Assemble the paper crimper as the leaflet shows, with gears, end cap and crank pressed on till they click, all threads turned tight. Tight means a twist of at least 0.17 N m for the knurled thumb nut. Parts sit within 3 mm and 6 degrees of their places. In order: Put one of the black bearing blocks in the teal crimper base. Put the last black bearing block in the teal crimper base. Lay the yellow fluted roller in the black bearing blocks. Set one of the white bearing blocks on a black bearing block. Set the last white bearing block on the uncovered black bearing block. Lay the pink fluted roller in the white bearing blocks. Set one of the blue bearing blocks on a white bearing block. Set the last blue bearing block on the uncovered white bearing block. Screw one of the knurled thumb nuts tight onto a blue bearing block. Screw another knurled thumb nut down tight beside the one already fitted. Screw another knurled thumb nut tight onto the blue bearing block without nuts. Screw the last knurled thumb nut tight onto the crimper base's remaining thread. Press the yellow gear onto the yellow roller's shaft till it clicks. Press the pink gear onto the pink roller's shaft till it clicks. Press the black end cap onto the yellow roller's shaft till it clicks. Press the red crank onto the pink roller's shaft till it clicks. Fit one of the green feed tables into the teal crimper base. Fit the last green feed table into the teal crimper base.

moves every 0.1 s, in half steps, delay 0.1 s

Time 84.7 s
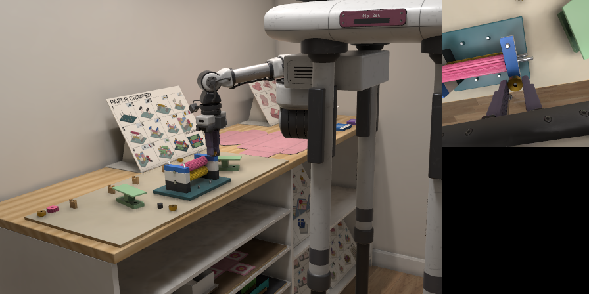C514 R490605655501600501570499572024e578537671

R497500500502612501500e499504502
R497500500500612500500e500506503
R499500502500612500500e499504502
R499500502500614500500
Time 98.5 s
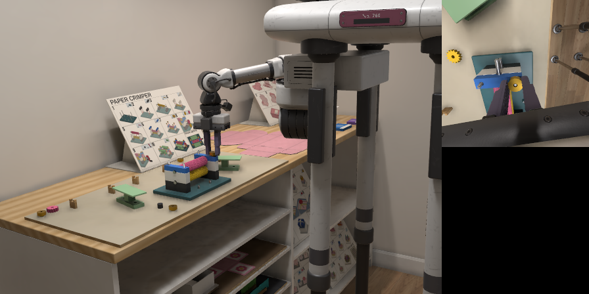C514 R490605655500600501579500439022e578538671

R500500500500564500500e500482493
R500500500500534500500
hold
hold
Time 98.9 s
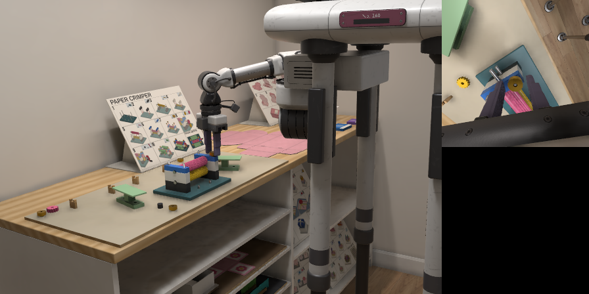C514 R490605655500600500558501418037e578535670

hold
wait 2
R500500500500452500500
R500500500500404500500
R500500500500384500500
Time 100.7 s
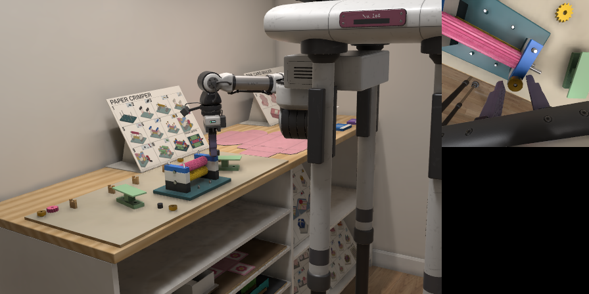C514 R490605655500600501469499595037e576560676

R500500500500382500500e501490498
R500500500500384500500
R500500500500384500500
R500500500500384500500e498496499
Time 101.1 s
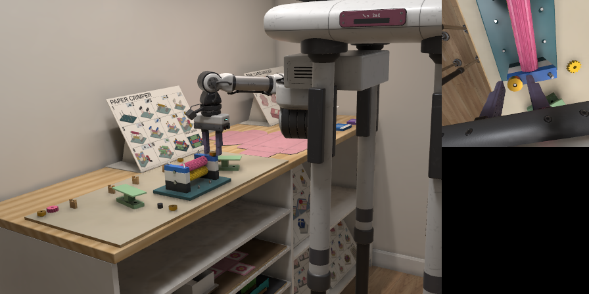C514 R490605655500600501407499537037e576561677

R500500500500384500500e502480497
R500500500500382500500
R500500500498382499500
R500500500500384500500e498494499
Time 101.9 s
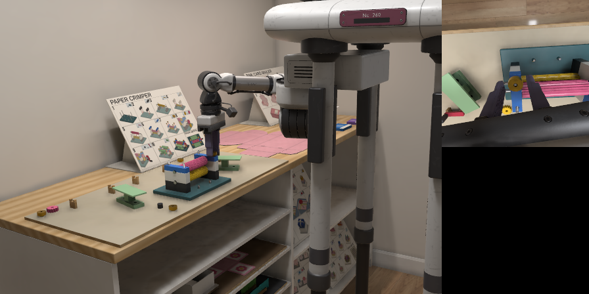C514 R490605655500600501478501402035e576561677

R500500500500476500500
hold
hold
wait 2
R500500500500540500500
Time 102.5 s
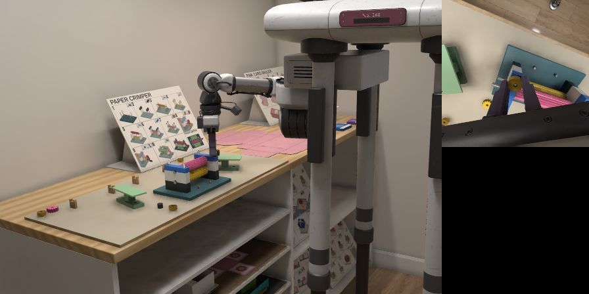C514 R490605655500600500498500400022e576562677

R500500500500580500500
R500500500500598500500
R500500500500598500500
R500500500500598500500
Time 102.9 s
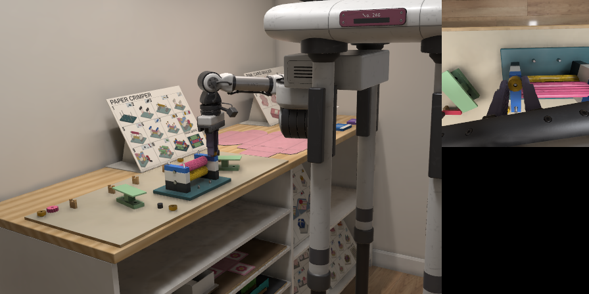C514 R490605655500600500438500422022e577558676

R500500500500598500500
R500500500500600500500
R500500500500600500500
R500500500500598500500
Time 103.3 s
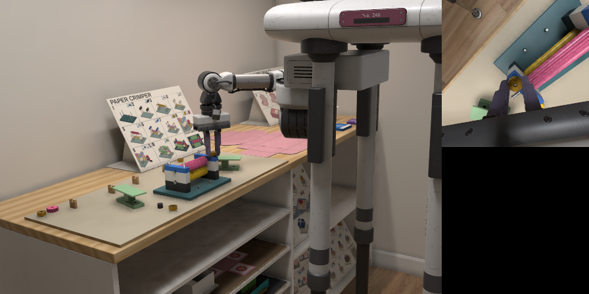C514 R490605655500600501403500475022e578552675

R500500500500598500500
R500500500500598500500
R500500500500598500500
R500500500500598500500
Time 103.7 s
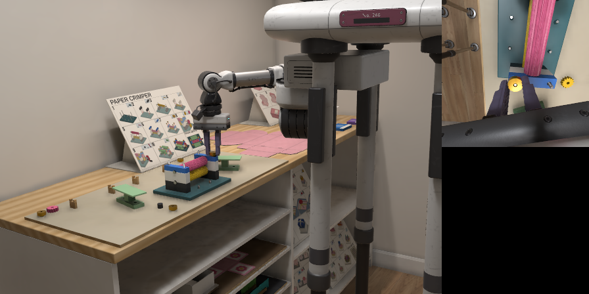C514 R490606655500600501411499546022e578546674

R500500500500598500500
R500500500500600500500
R500500500500596500500
R500500500500576500500
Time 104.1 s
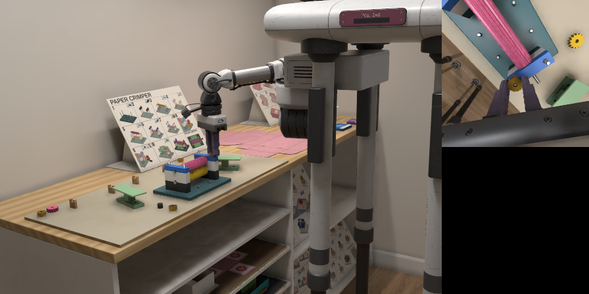C514 R490606655500600501473499596022e578540672

R500500500500556500500
R500500500500548500500e496508502
R500500500500546500500e498518506
R500500500500546500500
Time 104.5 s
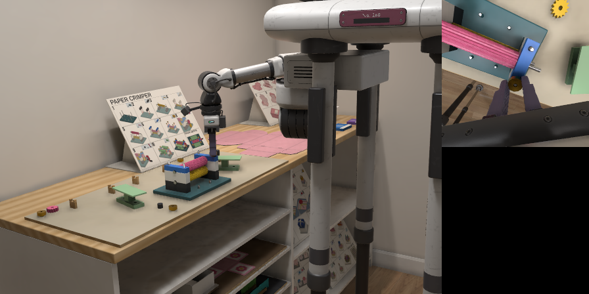C514 R490606655500600501507499600022e578539672

R500500500500546500500
R500500500500544500500
R500500500500544500500e500492497
R500500500500546500500e499516504
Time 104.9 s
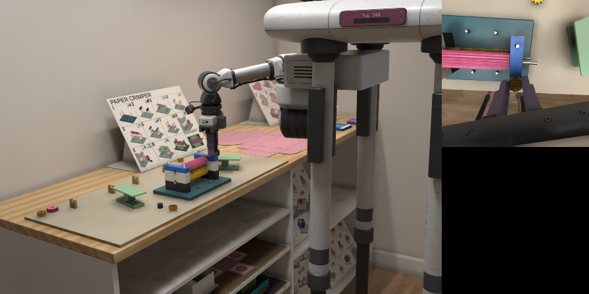C514 R490606655500600501539499592022e578537671

R500500500500546500500e500522507
R500500500500546500500
R500500500500546500500
R500500500500546500500
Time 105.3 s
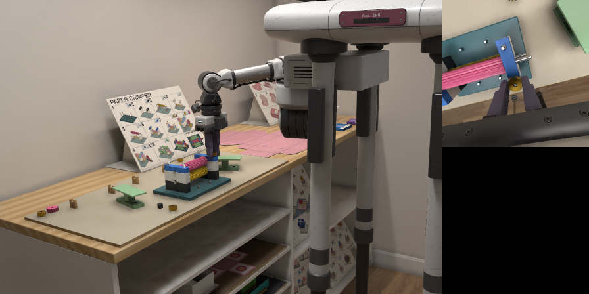C514 R490606655500600501568499573022e578538671

R500500500500544500500
R500500500500534500500e500500500
R500500500500498500500e500500500
hold
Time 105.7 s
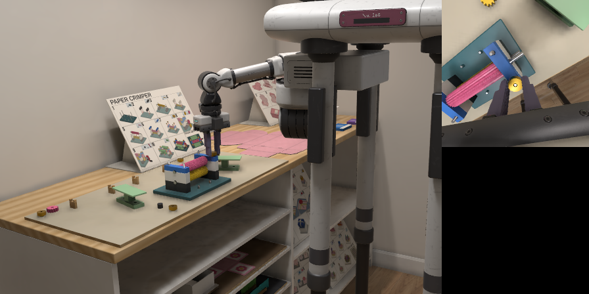C514 R490606655500600501583500556022e578537671

hold
hold
hold
R500500500500498500516
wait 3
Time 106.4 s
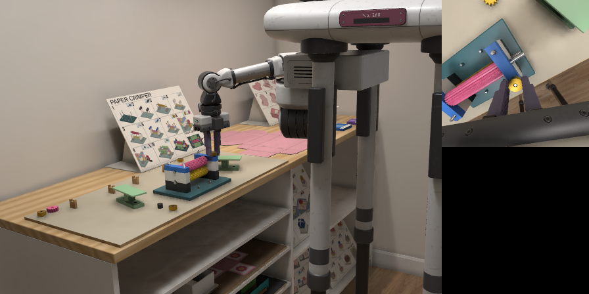C514 R490606655500600501581500559022e578537671

hold
hold
hold
R500480497500498500500
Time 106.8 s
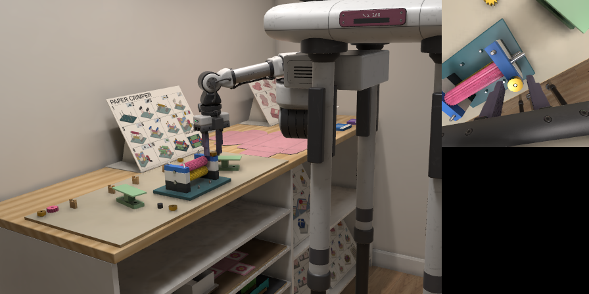C514 R490606655500600501581500559038e578537671

R497456493500494500508e499512504
R485454470500472500500e480524515
R469470436500442500500e449518520
R460488415500424500500e427508519
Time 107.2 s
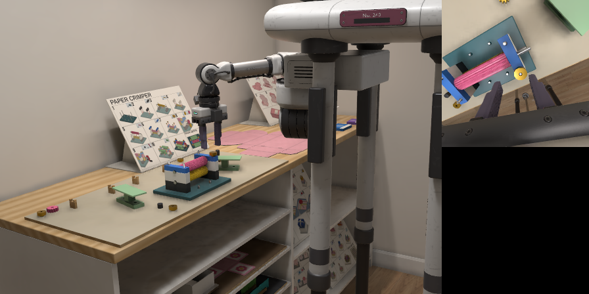C514 R485597646499600501560500580046e573539673

R458498407500418500500e414508517
R457502405500416500500e405514516
R457504405500416500500
R457504405500416500500
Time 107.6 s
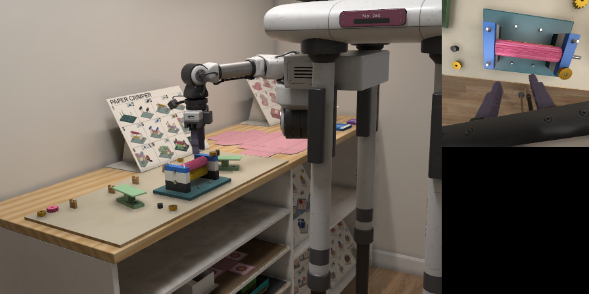C514 R477598628499600501510499600046e553541676

R457502405500416500500
R457502408498416499500
R457504408498418499500
R459518409497422500500
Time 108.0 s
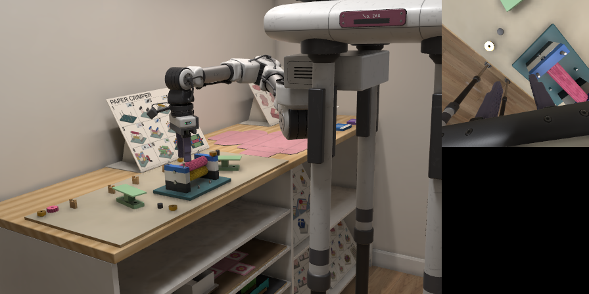C514 R467599605500600501443499582046e528543673

R462536416499426502500
R473560441499446502500
R486582468499472502500
R496582488499490502500
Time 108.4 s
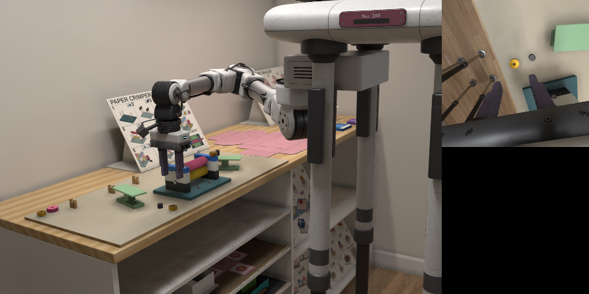C514 R462610595499600501420499559046e512551669

R500566497
R500538500
R502516501
R500502500
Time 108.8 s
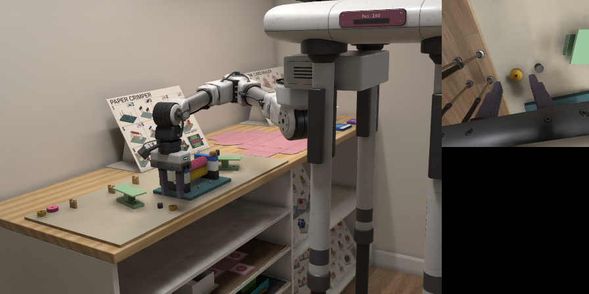C514 R462620594499600500419499559046e511555669

hold
hold
hold
R499518502
R497536500501500498500e491522499
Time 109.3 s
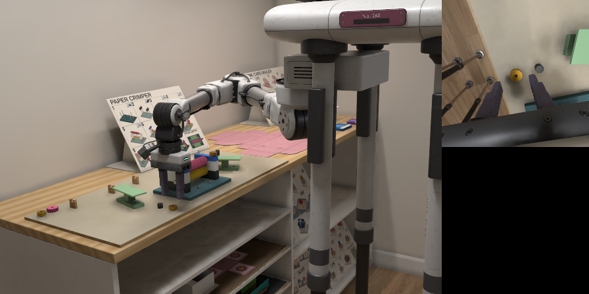C514 R461621594499600500419499559046e511556669

R498542499e490526497
R500536500500500500460
R502522501500500500460
R500508500500500500460
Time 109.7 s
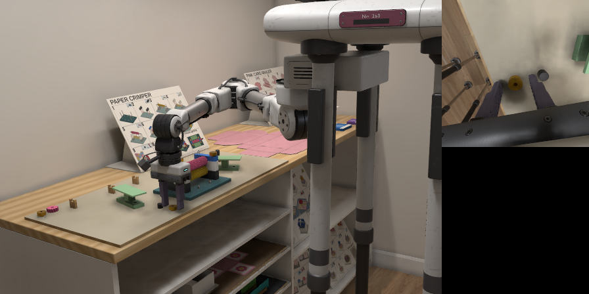C514 R461629594500600501419499559046e510560669

hold
R500500500500500500462
hold
hold
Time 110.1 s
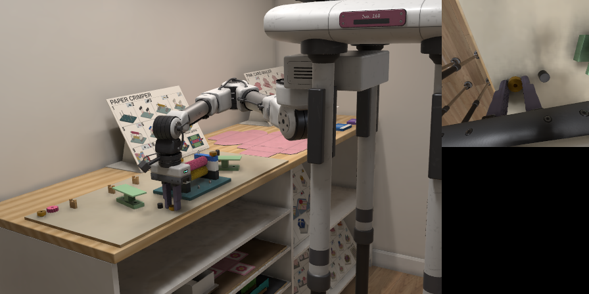C514 R461629594500600501419499559023e510560669

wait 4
R499472502
R499442504500498500500
R502416514500490500500
R506406526500480500500
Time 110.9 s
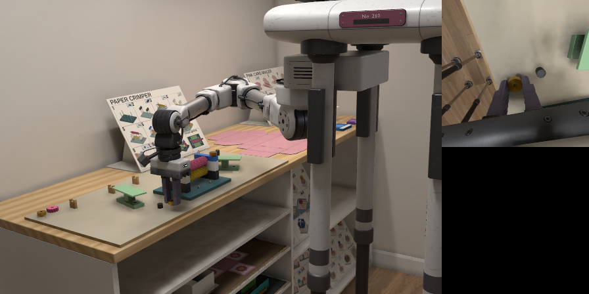C514 R461621595499600501418499557023e512554670

R510408544500464500500
R515418562501448498500
R518436579501434498500e568510529
R521456591500424497500e575524529
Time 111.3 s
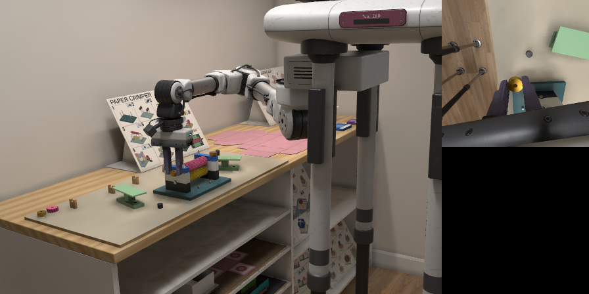C514 R464602606499600501405499530023e525551674

R521476601500418497500e587510525
R523488605500414500500e592506519
R525494603500412500500e592492512
R525500603500412500500e586498507
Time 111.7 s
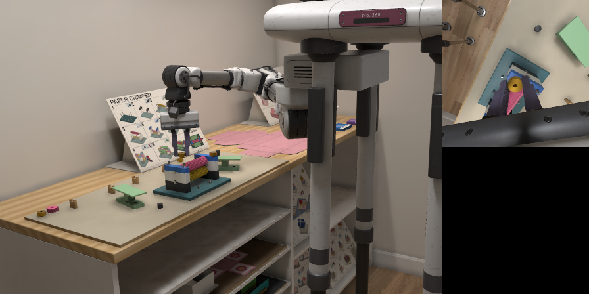C514 R469597627500600500405500469023e544552678

R523500605503412500500e579494502
R523500605502412501500e572502499
R523500605500412500500e564500496
R521504598501416498500e555494495
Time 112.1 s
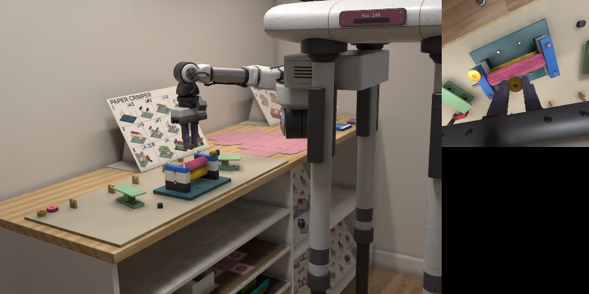C514 R474597650499600500443500418023e560553679

R517516573503438500500e537502497
R510526544502462501500e520516500
R503520520500482500500
R501508506500494500500
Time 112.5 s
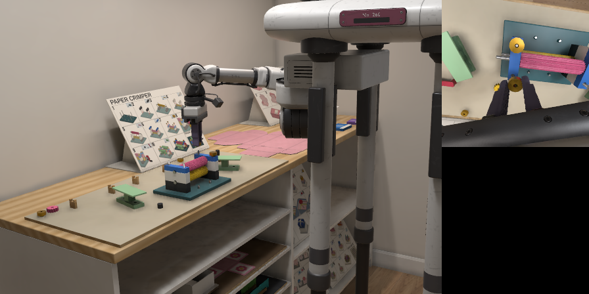C514 R478600663500600501479500402023e566555678

hold
hold
hold
R500504500
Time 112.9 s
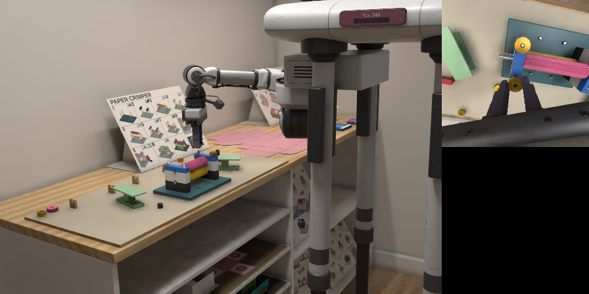C514 R478601664500600501480501402023e566555678

R500506500
R500508500
R500510500
R501512498
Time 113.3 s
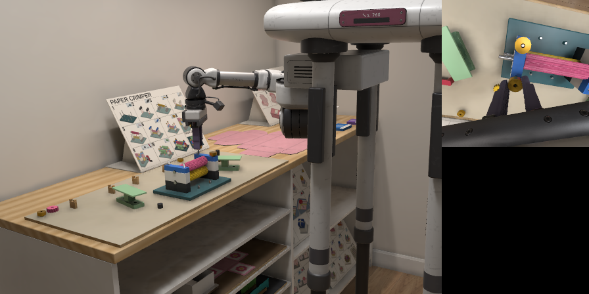C514 R478603664500600501480501402023e566556678

R501512498
R500510500
R500508500
R500506500
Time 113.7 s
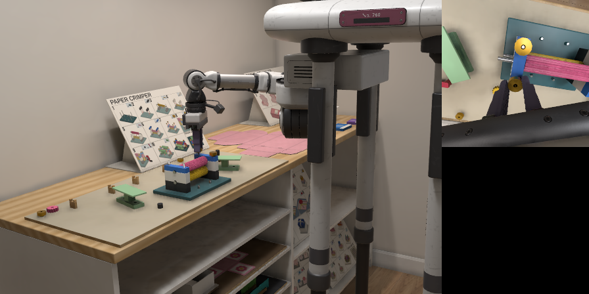C514 R478605664500600501480501402022e566557678

hold
R500502500501500498500
hold
R500502500500506500500
R500502500500546500500
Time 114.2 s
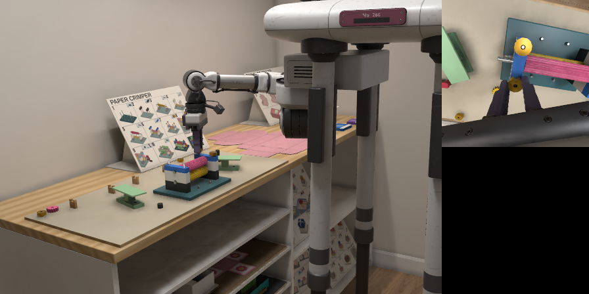C514 R478605664500600501480501402022e566557678

R500502500500588500500
R500502500500608500500
R500502500501612498500
R500502500501614498500
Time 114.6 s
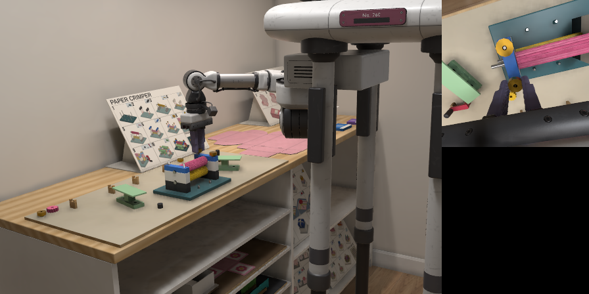C514 R478605663500600501419501441022e566552678

R500502500500614500500
R500502500502612501500
R500502500501612498500
R500502500501612498500
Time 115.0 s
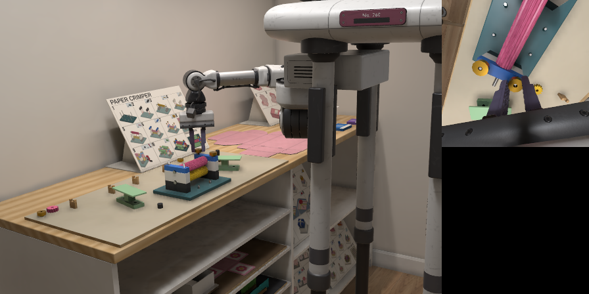C514 R478605663500600501401500511022e566547677

R500502500500612500500
R502502501500614500500
R502502501501614498500
R502502501501612498500
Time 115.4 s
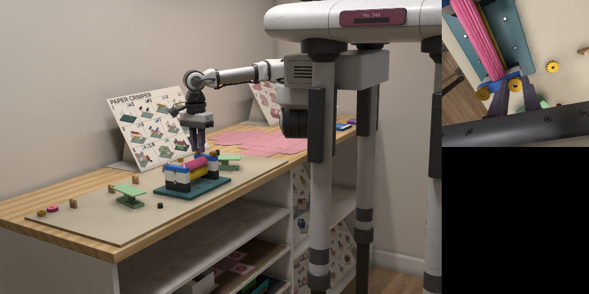C514 R478605663500600500442500581022e566541675

R500502500501612498500e502488497
R500502500501614498500e499504502
R500502500500614500500
R500502500500612500500e501496498
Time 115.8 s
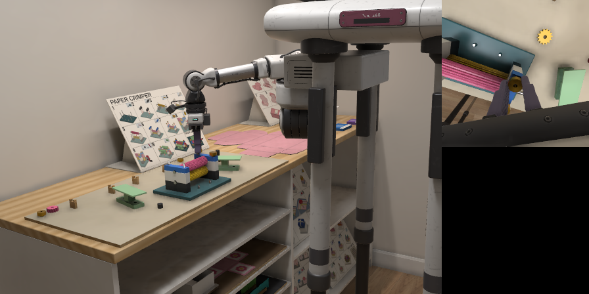C514 R478605664500600500521500598022e566538674

R500502500501612498500e499504502
R500500500501612498500
R501500498501612498500e503504502
R500500500501612498500e500506503
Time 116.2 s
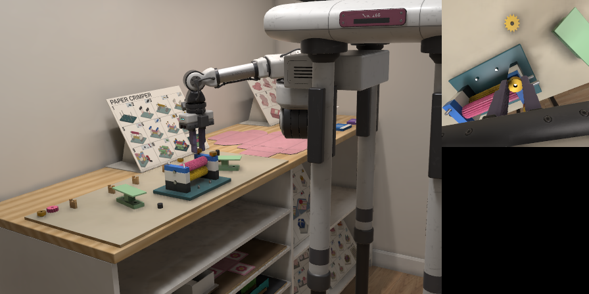C514 R478605664500600500587500550022e567538674

R500500500500614500500e501496498
R500500500501614498500e499504502
R500500500501612498515
R500500500500612500500
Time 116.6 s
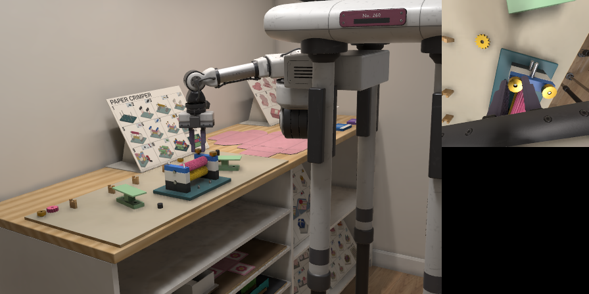C514 R478605664500600500595500469022e567538674

R500500500500606500500e495470489
R500500500501566498500
R500500500500524500500
R500500500500504500500
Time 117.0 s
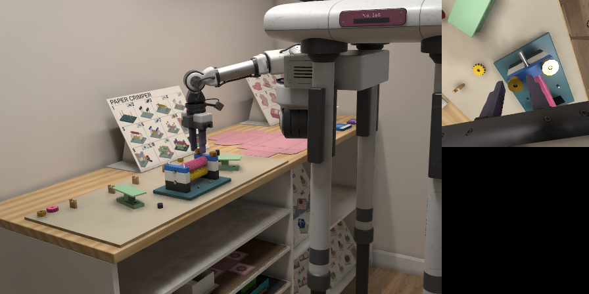C514 R478605664500600501560501420037e566534672

hold
hold
hold
R500500500500452500500
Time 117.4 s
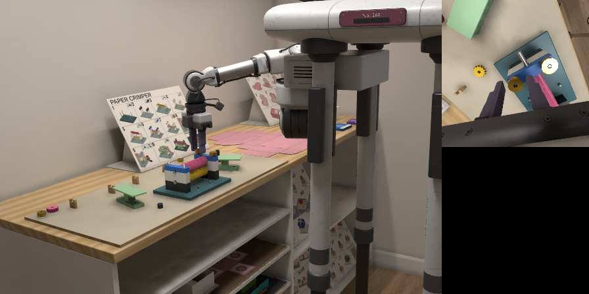C514 R478605664500600501560501420037e566534672

R500500500500404500500
R500500500500386500500
R500500500500386500500e504538512
R500498500500386500500
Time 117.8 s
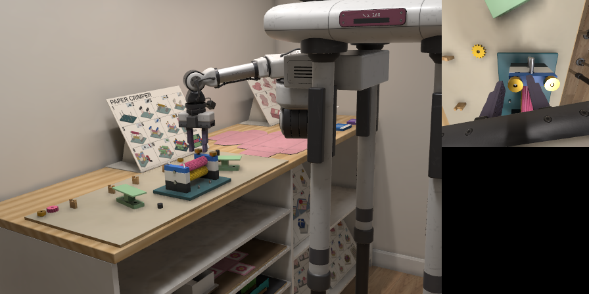C514 R478605664500600501599500484037e567540675

R501500498498386499500
R500500500498384499500
R500500500500384500500
R500500500500386500500
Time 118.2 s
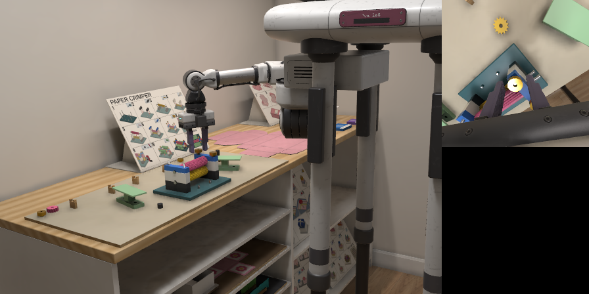C514 R478605664500600501577499564037e566547677

R500500500500386500500
R500500500500384500500
R500500500498384499500e495532507
R500500500498386499500
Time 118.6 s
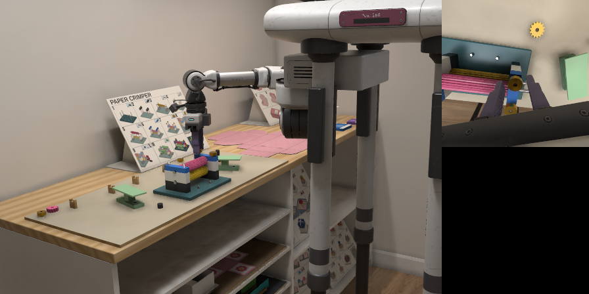C514 R478605664501600501502499600037e566553678

R500500500499386502500
R500500500500384500500
R500500500500384500500
R498500499500386500500
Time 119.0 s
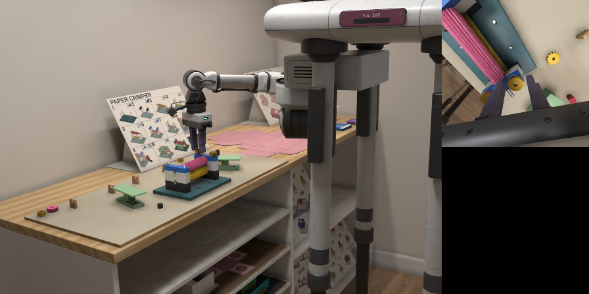C514 R478605664500600501426499567037e565557679

R500502500498386499500
R500500500498384499500e497502500
R500500500500384500500e501488498
R500500500500386500500
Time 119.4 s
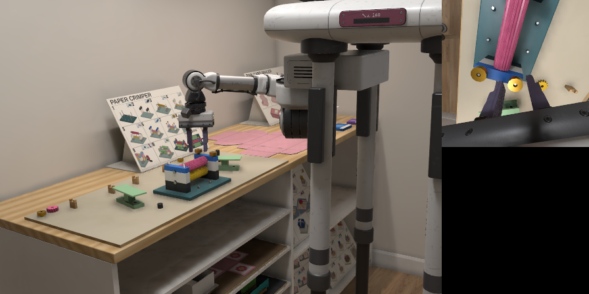C514 R478605663500600501403500478037e565558679

R500500500500386500500
R500500500500386500500
R500500500500384500463
R500500500498384499500
